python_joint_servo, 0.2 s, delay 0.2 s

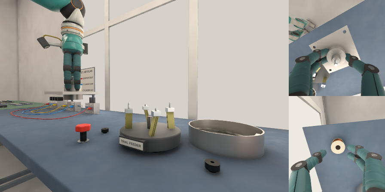R joints 107 78 -80 45 99 -93 -158, 588 -546 85, 0 -1 -100, -87 50 0, 53, tips 0 -36 145, 12 35 146, -12 34 146. L joints 147 70 -117 84 -58 84 67, 559 267 168, 0 0 -100, 84 54 0, 38, tips 0 28 145, 12 -28 146, -12 -28 146. Torso joints 396. Base. Camera 188 9 144, 99 10 -2, 10 -99 0
right.servo_j([1.873, 1.353, -1.392, 0.780, 1.733, -1.629, -2.763])
right.gripper.move(0.053)
right.move_thumb(0.000, -0.036, 0.145)
right.move_index(0.012, 0.035, 0.146)
right.move_middle(-0.012, 0.034, 0.146)
left.servo_j([2.558, 1.224, -2.034, 1.469, -1.017, 1.458, 1.166])
left.gripper.move(0.038)
left.move_thumb(0.000, 0.028, 0.145)
left.move_index(0.012, -0.028, 0.146)
left.move_middle(-0.012, -0.028, 0.146)
torso.move(0.396)
base.move(0.000, 0.000, 0.000)

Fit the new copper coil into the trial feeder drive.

right.servo_j([1.823, 1.357, -1.445, 0.833, 1.783, -1.534, -2.734])
right.gripper.move(0.050)
right.move_thumb(0.000, -0.033, 0.145)
right.move_index(0.012, 0.032, 0.146)
right.move_middle(-0.012, 0.031, 0.146)
left.servo_j([2.562, 1.224, -2.033, 1.468, -1.016, 1.462, 1.166])
left.gripper.move(0.023)
left.move_thumb(0.000, -0.004, 0.131)
left.move_index(0.012, -0.003, 0.137)
left.move_middle(-0.012, -0.003, 0.137)
